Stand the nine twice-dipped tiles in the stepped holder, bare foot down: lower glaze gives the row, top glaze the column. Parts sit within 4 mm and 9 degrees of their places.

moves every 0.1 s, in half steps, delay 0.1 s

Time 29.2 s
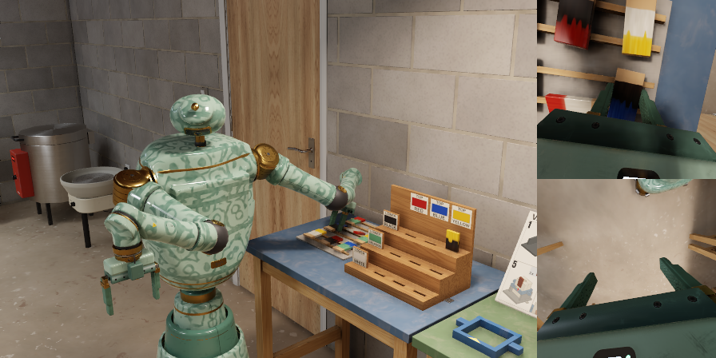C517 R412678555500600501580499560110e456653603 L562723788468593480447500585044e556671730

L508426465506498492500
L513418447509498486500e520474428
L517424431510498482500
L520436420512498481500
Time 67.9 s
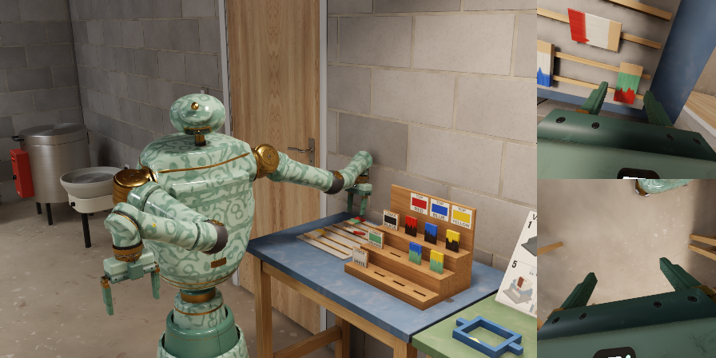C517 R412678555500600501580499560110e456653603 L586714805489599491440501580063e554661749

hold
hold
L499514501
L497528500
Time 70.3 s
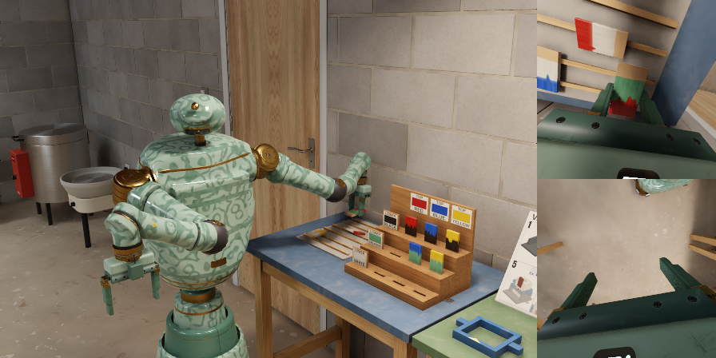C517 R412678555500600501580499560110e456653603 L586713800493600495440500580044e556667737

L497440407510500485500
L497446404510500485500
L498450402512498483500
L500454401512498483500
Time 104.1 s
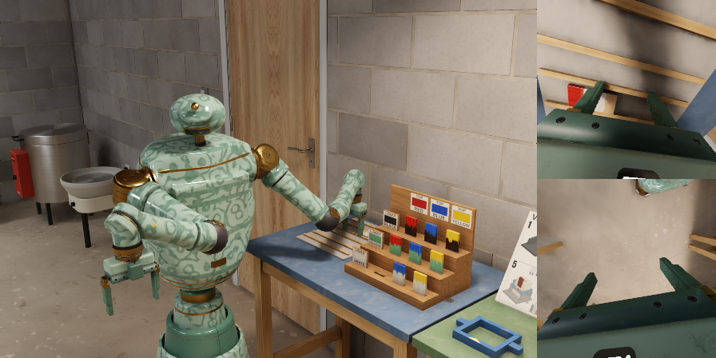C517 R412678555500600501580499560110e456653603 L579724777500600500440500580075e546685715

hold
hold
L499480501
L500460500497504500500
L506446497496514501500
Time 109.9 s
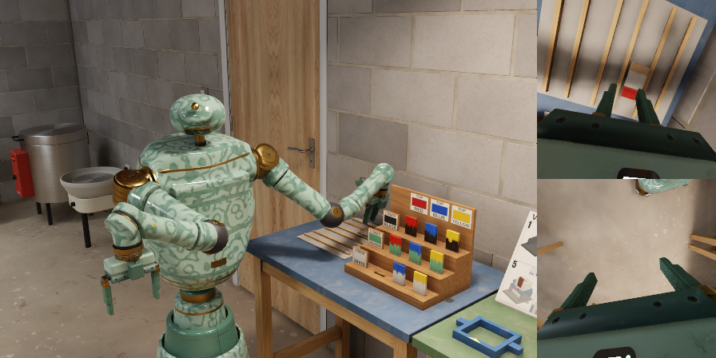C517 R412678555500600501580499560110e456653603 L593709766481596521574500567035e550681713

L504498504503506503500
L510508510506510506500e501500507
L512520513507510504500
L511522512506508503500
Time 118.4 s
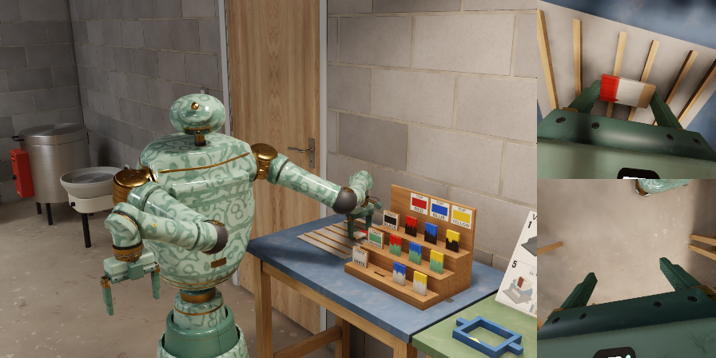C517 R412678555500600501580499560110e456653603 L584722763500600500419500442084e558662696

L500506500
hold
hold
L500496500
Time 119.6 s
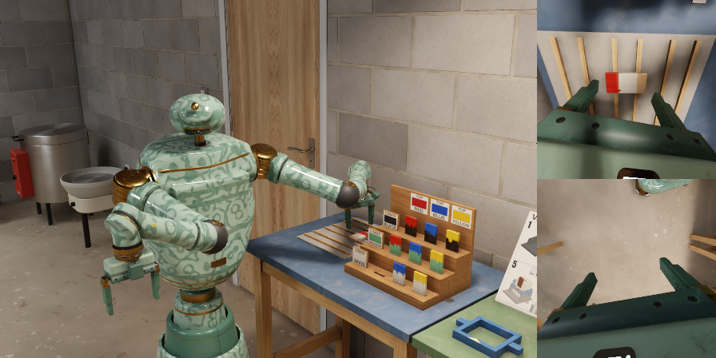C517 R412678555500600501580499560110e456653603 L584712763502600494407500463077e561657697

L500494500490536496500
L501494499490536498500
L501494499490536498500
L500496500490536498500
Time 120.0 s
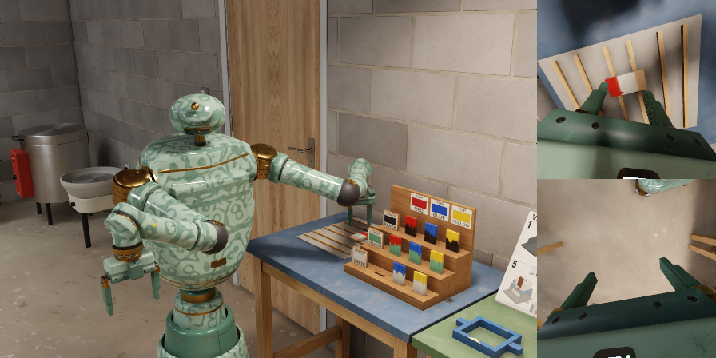C517 R412678555500600501580499560110e456653603 L584710763501599488401500488063e562656701

L497496500492536500500
L500496500492536500500
L500496500490536501500
L500496500490536501500
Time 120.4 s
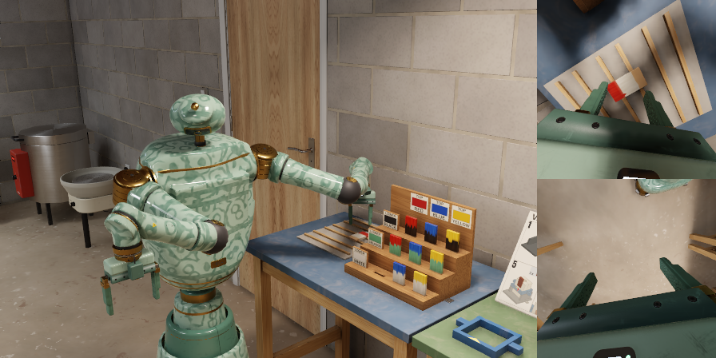C517 R412678555500600501580499560110e456653603 L584710763497598481401500515063e563656704

L499498501491536503500
L499498501491536503500
L499498501491536503500
L499498501491536503500
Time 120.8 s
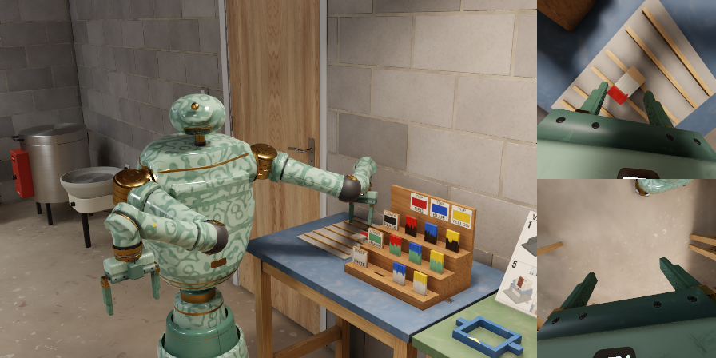C517 R412678555500600501580499560110e456653603 L584709763489597477409500540063e563655708

L499498501493536504500
L500500503493536504500e498510516
L500504503493536504500
L501506504494534506500
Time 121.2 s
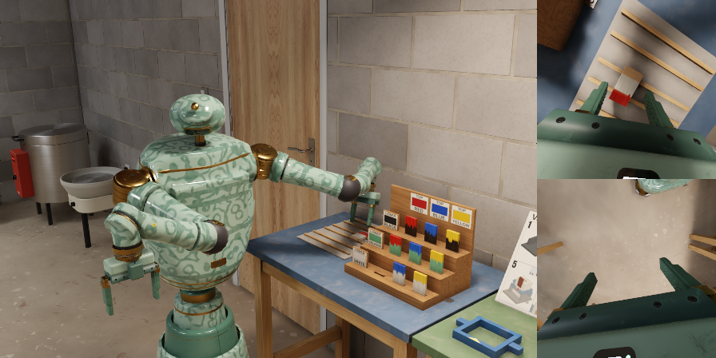C517 R412678555500600501580499560110e456653603 L584710763480595476422500563063e564656711

L503510506494532506500
L503512506494528506500
L503516506497520503500
L504518504499512501500
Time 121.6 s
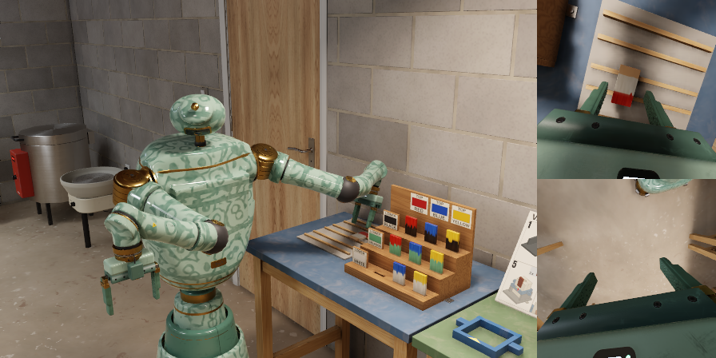C517 R412678555500600501580499560110e456653603 L585712764471593477438500579063e563658715

L503512503
hold
L501500501
hold
hold
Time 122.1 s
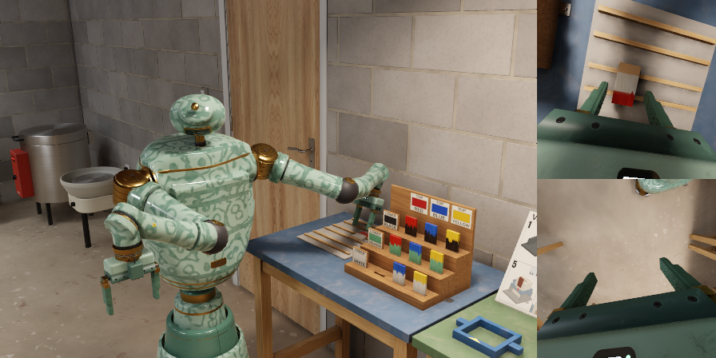C517 R412678555500600501580499560110e456653603 L586714765470593478441500581063e562660717

L499498501
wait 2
L494516497
L492534494
L490542493
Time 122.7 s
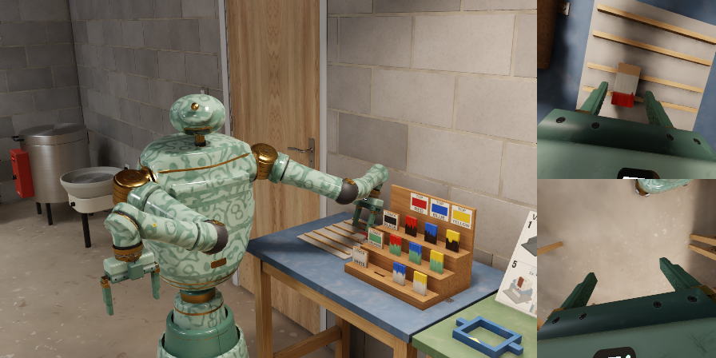C517 R412678555500600501580499560110e456653603 L585716764470593478441500581063e562660717

L492538494
L494528497
L497516500
L497508500
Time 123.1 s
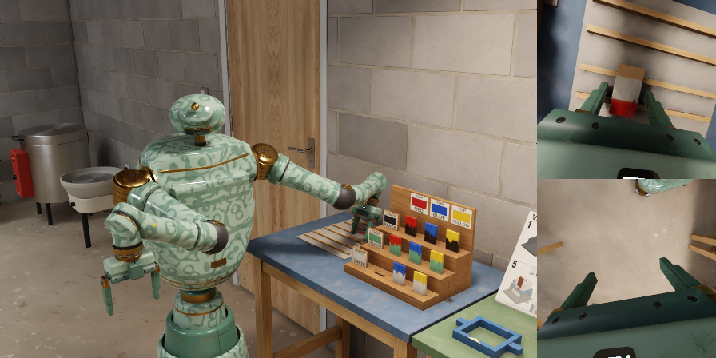C517 R412678555500600501580499560110e456653603 L584724763469593478441500581063e560665716

hold
hold
L500498500500498500472
hold
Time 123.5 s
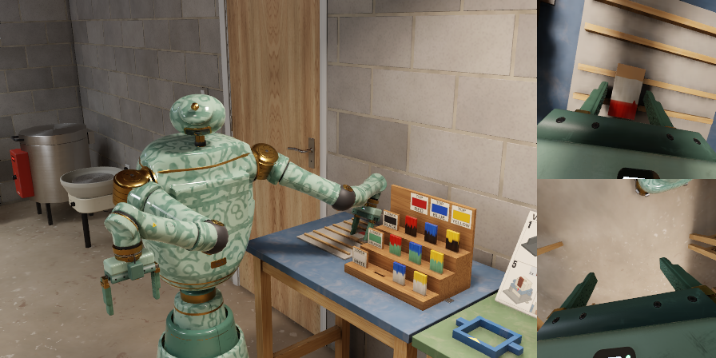C517 R412678555500600501580499560110e456653603 L583724763470593478441500581062e560666716

L500500500500500500500
L499500501
L499496501
L500480500
L500456497501500499500
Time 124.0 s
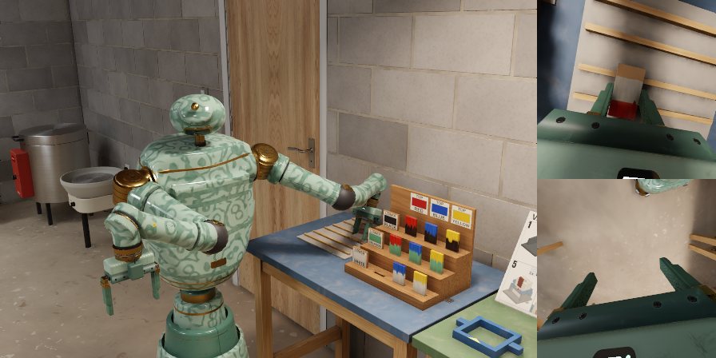C517 R412678555500600501580499560110e456653603 L583724763470593478441500580044e560666716

L500428486504500493500
L499408473507500490500e509466442
L501402460512500486500
L501406452513500482500
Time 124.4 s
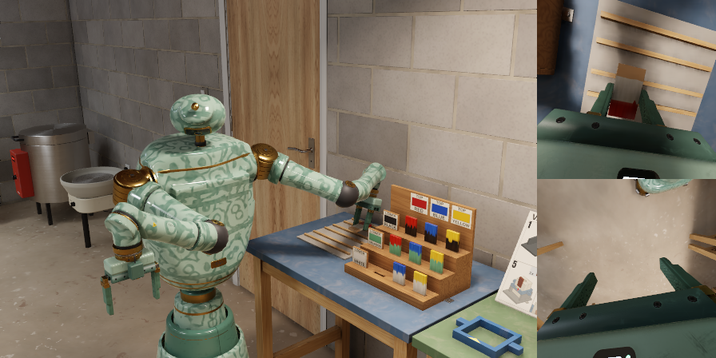C517 R412678555500600501580499560110e456653603 L584711760474595481441500580044e562660709

L504414444516500479500
L506418434519502476500
L510422427519502474500
L511428421519500474500
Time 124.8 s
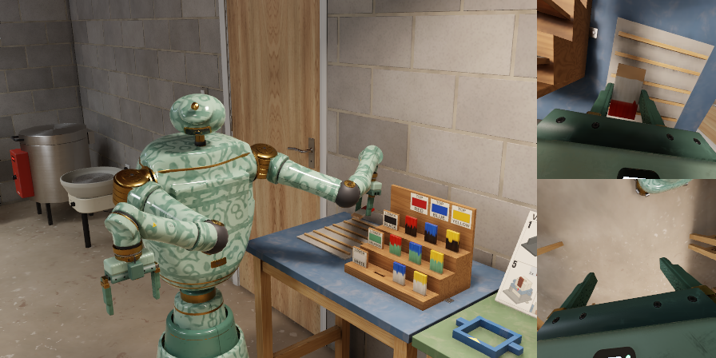C517 R412678555500600501580499560110e456653603 L585692749490599493441500581044e559654690

L514436415521500472500
L515444411522500471500e436518415
L518456409522500471500
L519468407522500471500
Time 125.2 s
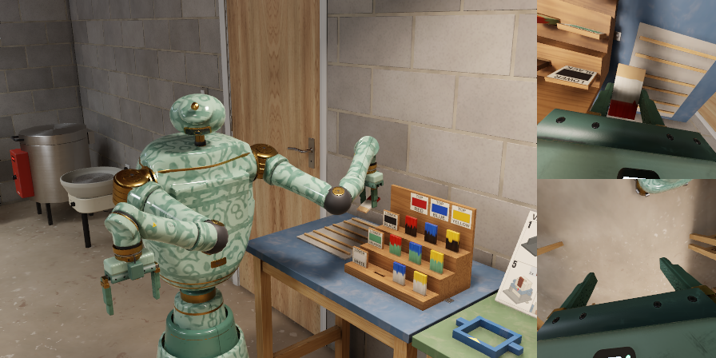C517 R412678555500600501580499560110e456653603 L587678731511599508441500581044e548654671

L519480404523500469500
L517492404522500468500
L514508407522502468500
L511520410522502468500
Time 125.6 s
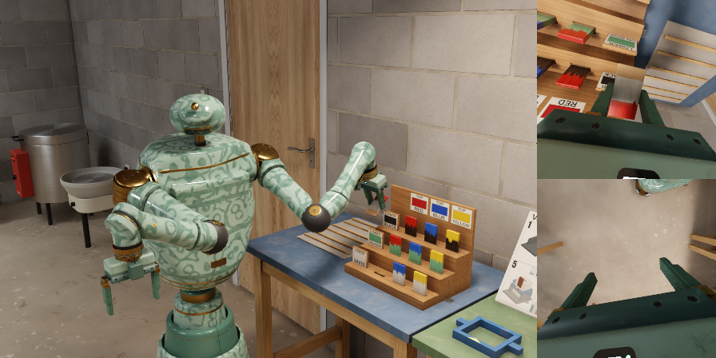C517 R412678555500600501580499560110e456653603 L591674711532592524441500581044e530665659

L505532415522502468500e402594522
L498542419522502468500e414604554
L493556426523500469500e424606580
L488564432522500471500e437594596
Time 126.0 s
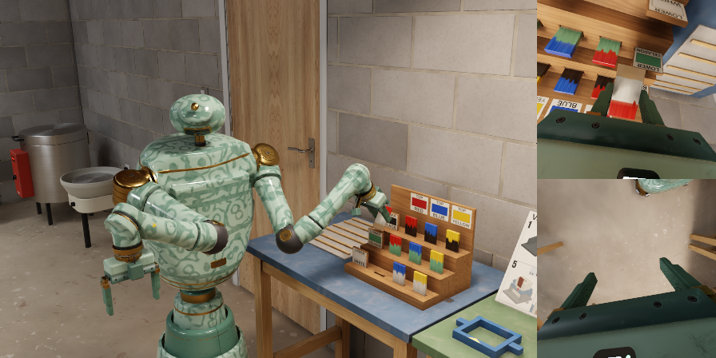C517 R412678555500600501580499560110e456653603 L592680693552577538441500581044e509684663

L482572440521502472500e447576595
L481570451519502474500e458558584
L484564463515502478500e474540569
L488554476512500483500e485526551
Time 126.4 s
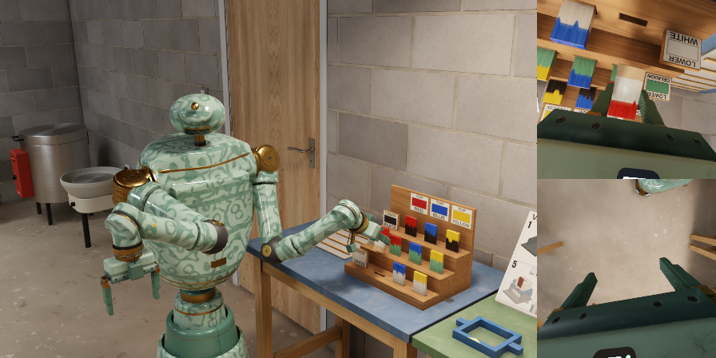C517 R412678555500600501580499560110e456653603 L589692680564561547441500581044e498700681

L493542487509500489500e489514532
L497530494506500492500
L499520499
L500514500501500499500
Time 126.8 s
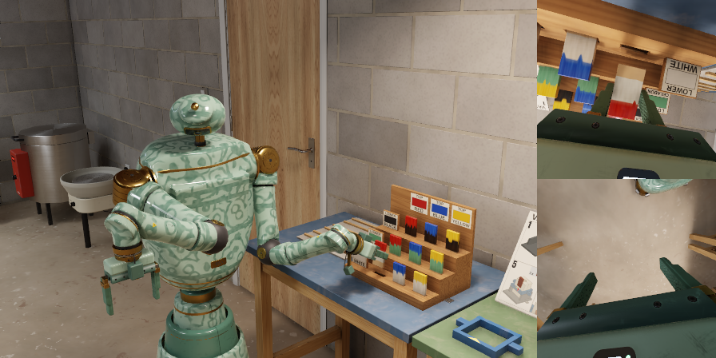C517 R412678555500600501580499560110e456653603 L587703675571548551442500581044e495703689

L500506500
L500502500
hold
hold
hold
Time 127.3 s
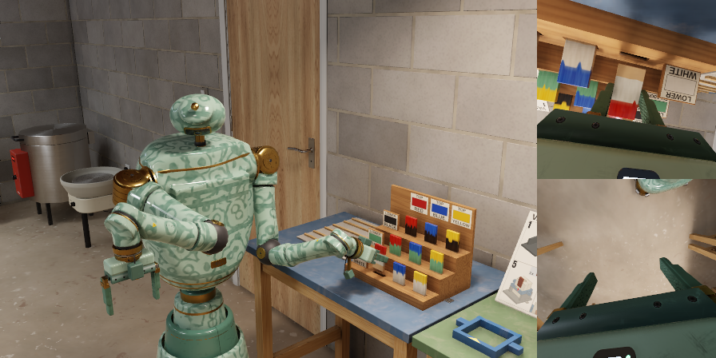C517 R412678555500600501580499560110e456653603 L587706675571548551442500581044e494704689

L500504503506502492500
L500510503510502485500
L501520504510502485500
L501526501506502492500
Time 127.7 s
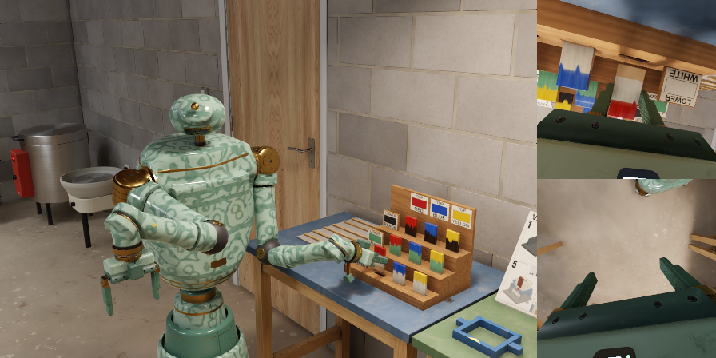C517 R412678555500600501580499560110e456653603 L587707675575540553442500582044e494705692

L501530501
L499528501
L499520501
L500514500
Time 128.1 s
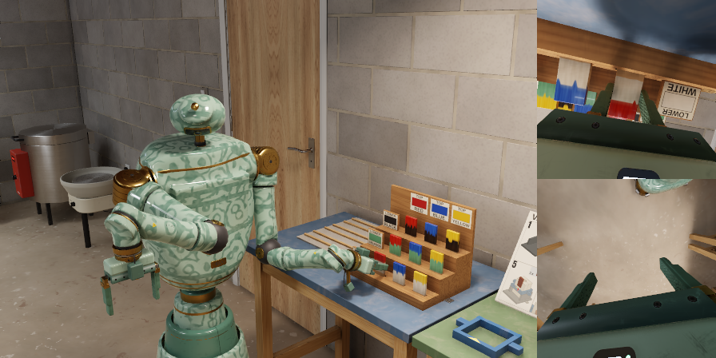C517 R412678555500600501580499560110e456653603 L587713675576538553443500582044e494706695

hold
hold
L499498501
hold
L499498501501500499500
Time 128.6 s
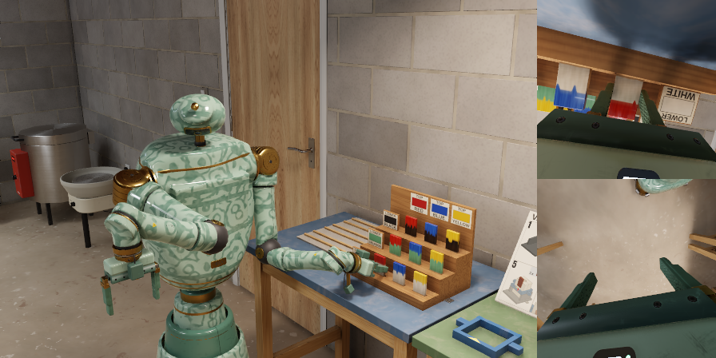C517 R412678555500600501580499560110e456653603 L587715675576538553443500582044e493706695

hold
L500500500500500500516
hold
hold
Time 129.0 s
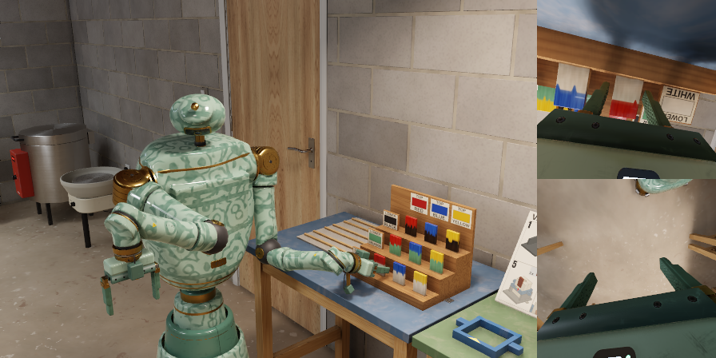C517 R412678555500600501580499560110e456653603 L587715675576537553443500582060e493706695

hold
L494494497
L483486491e496500498
L469470479e497500497
L457450469e497498491
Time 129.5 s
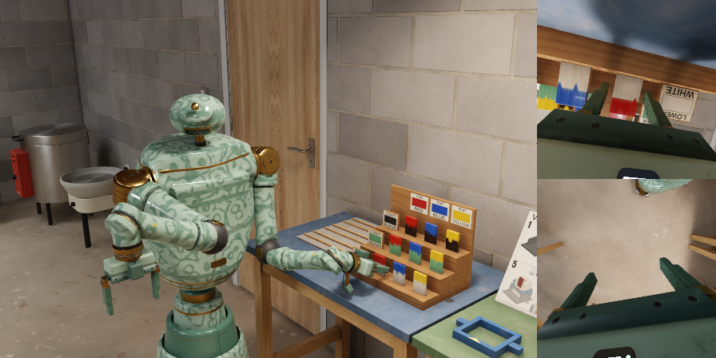C517 R412678555500600501580499560110e456653603 L586713674576538553443500582060e493706695

L457434469e499494484
L468428478e503492480
L481436488e512494483
L492454494e514496489
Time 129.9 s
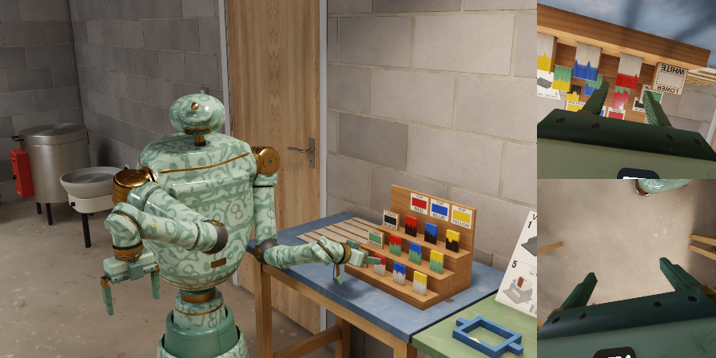C517 R412678555500600501580499560110e456653603 L578701669576538553443500582060e493705693

L497474500e513498496
hold
hold
hold
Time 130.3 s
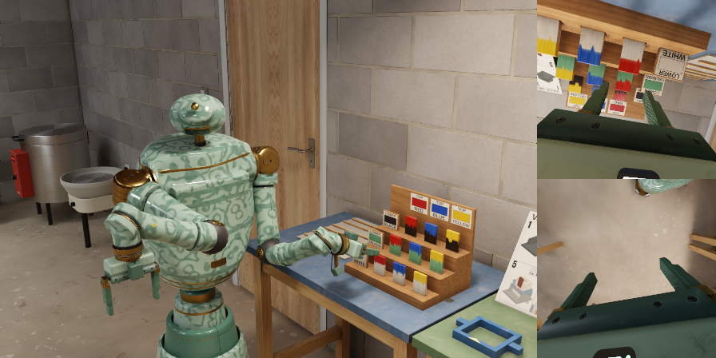C517 R412678555500600501580499560110e456653603 L576695668576538553443500582060e495704691

L500498500
hold
hold
hold
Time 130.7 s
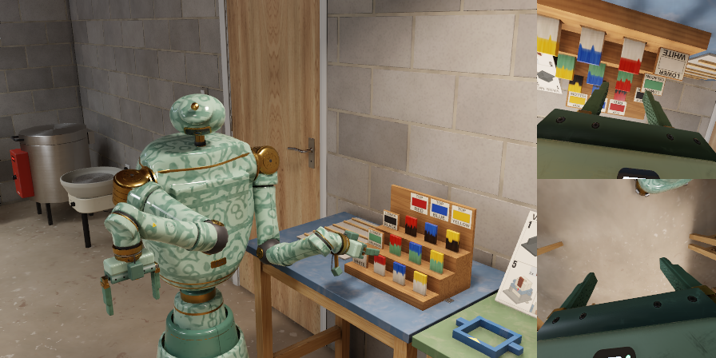C517 R412678555500600501580499560110e456653603 L577695668576538553443500582060e495704691

hold
hold
hold
hold
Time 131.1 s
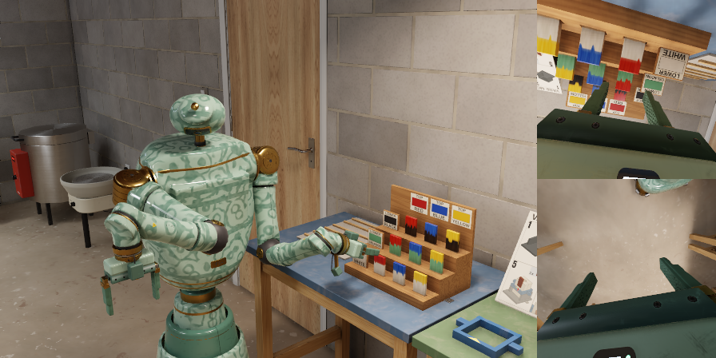C517 R412678555500600501580499560110e456653603 L577695668576538553443500582060e495704691

done
